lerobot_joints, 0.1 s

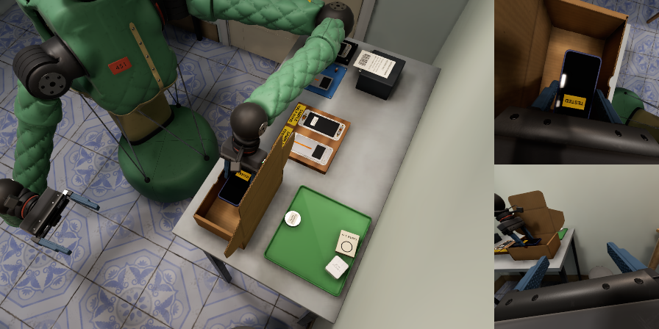R joints 4 39 32 143 -110 66 -4, 573 -404 169, 88 46 -14, 47 -88 8, 110. L joints 89 35 -77 112 -89 81 7, 708 -16 90, 11 -32 -94, -94 -34 0, 67. Torso joints 458. Base. Camera 1064 -232 996, -37 26 -89, 66 75 -6
{"right_j1.pos": 4.0, "right_j2.pos": 38.7, "right_j3.pos": 31.7, "right_j4.pos": 142.9, "right_j5.pos": -109.7, "right_j6.pos": 66.2, "right_j7.pos": -3.8, "right_grip.pos": 100, "left_j1.pos": 89.1, "left_j2.pos": 34.9, "left_j3.pos": -77.4, "left_j4.pos": 112.1, "left_j5.pos": -88.7, "left_j6.pos": 81.5, "left_j7.pos": 7.0, "left_grip.pos": 61, "t1.pos": 457.7, "forward.pos": 0.0, "left.pos": 0.0, "turn_left.pos": 0.0}

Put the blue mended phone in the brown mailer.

{"right_j1.pos": 4.3, "right_j2.pos": 38.9, "right_j3.pos": 31.7, "right_j4.pos": 142.9, "right_j5.pos": -109.7, "right_j6.pos": 66.4, "right_j7.pos": -3.5, "right_grip.pos": 100, "left_j1.pos": 87.4, "left_j2.pos": 35.4, "left_j3.pos": -78.8, "left_j4.pos": 112.8, "left_j5.pos": -90.8, "left_j6.pos": 79.6, "left_j7.pos": 7.1, "left_grip.pos": 55, "t1.pos": 455.0, "forward.pos": 0.0, "left.pos": 0.0, "turn_left.pos": 0.0}
